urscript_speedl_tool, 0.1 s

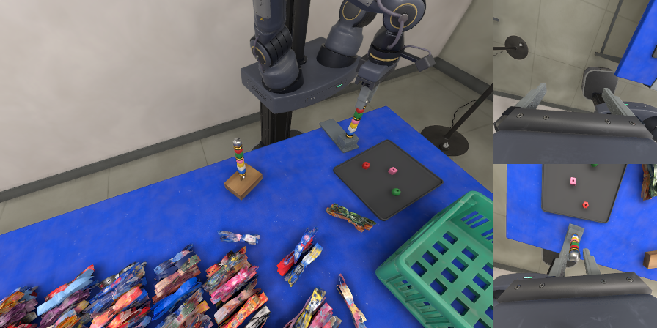R 295 420 511, 0 100 0, -72 0 -69, 32. L 746 284 782, 0 100 0, -86 0 -51, 110. Base. Camera 607, -6 80 59, 100 8 0

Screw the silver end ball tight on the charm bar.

speedl(in_tool([0.000, 0.000, 0.000, -0.01, -0.01, 0.04]), a=5) # right
rq_move(226) # right
speedl(in_tool([0.000, 0.000, 0.000, 0.00, 0.00, 0.00]), a=5) # left
rq_move(0) # left
set_base([0.000, 0.000, 0.00])
